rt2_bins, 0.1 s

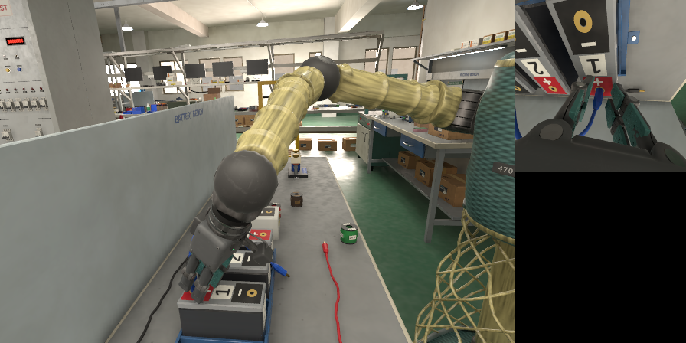R 957 -15 131, 29 -38 -88, 77 64 -2, 32. Base. Camera 993 426 460, -31 -90 -29, -94 33 -4

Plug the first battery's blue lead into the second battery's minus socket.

0 127 129 129 128 128 128 183 128 128 128
